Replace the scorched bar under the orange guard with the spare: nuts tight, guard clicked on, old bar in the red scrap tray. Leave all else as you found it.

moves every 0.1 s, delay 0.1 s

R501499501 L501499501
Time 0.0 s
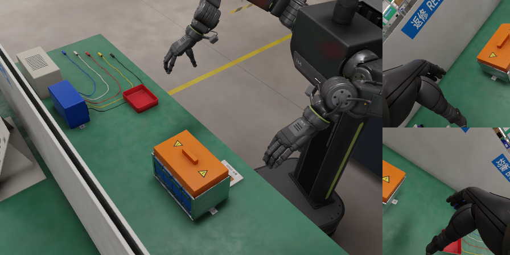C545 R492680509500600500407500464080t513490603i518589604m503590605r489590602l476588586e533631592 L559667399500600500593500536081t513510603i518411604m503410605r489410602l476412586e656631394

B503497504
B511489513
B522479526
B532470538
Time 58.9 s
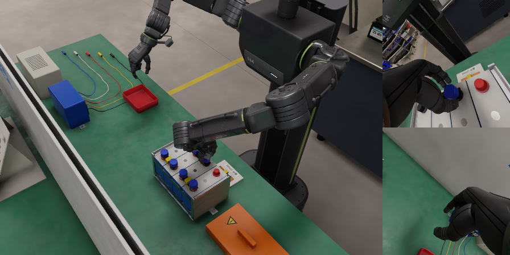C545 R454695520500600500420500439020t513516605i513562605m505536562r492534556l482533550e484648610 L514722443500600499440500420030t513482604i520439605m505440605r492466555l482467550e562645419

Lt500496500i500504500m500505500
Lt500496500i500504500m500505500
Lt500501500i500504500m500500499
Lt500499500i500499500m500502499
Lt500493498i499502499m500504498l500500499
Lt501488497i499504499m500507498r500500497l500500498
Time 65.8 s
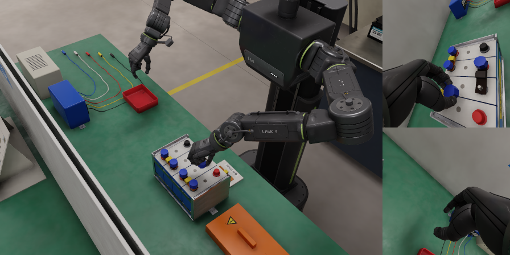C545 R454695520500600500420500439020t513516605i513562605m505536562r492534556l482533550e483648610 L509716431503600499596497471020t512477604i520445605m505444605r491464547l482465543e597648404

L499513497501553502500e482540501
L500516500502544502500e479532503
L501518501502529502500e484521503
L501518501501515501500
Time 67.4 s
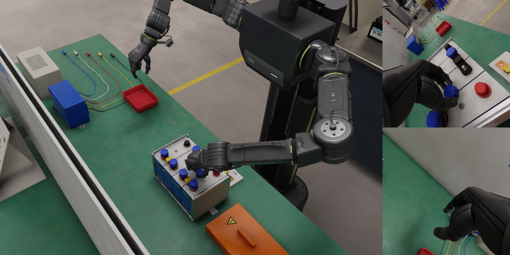C545 R454695520500600500420500439020t513516605i513562605m505536562r492534556l482533550e484648610 L508724430501600500561500421024t512479605i520443605m505442606r491464547l482465543e591661405

L500474508500515500500t500505500i500494500m500494500r500500501l500500501
L500471516500529500500t500506500i500494501m500494500r500501503l500501503
L498477527500543500500e463498510
L496484536500552500500r500502505l500501503e453496515
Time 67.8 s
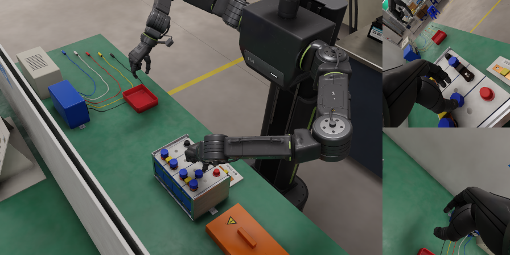C545 R455695520500600500420500439020t513516605i513562605m505536562r492534556l482533550e484648610 L508717434500600500540499408035t512485605i520437605m505436606r491465549l481466545e587659406

L495492543500557500500r500501502e442490521
Re499499498 L495498545500559500500r500500502l501502503e438482529
L496505542501558500500r500500502l501501503e436476535
L497512537501553500500e438470541
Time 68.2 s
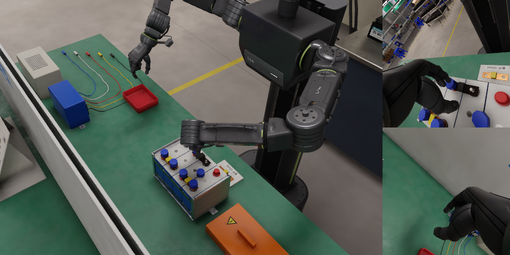C545 R454695520500600500420500439020t513516605i513562605m505536562r492534556l482533550e484648610 L506716447500600500478500402037t512486605i520436606m505436606r491465552l482467548e569655414

L498516525500540500500r500500502e452477536
L499518513500526500500r500500502l500500501e467488527
L501516504
L502513501
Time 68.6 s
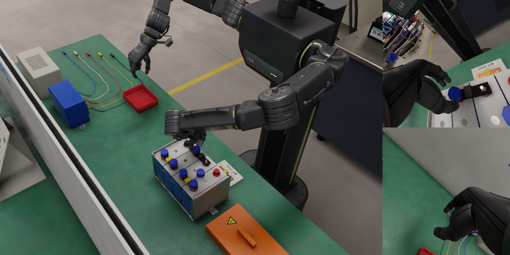C545 R454695520500600500420500439020t513516605i513562605m505536562r491534556l482533550e484648610 L505721454500600500445500416037t512486605i520436606m505436606r491466555l482467550e557649423

L502508500
hold
L501501500
hold
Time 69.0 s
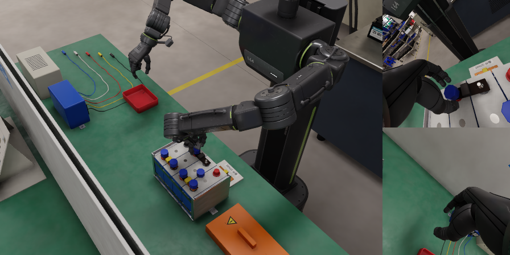C545 R454695520500600500420500439020t513516605i513562605m505536562r492534556l482533550e484648610 L505723454500600500444500417037t512486605i520436606m505436606r491466555l482467550e556650423

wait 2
Lt501494500i500506500m500506500
hold
Li500506500m500506500
Lt500495500i500506500m500506500
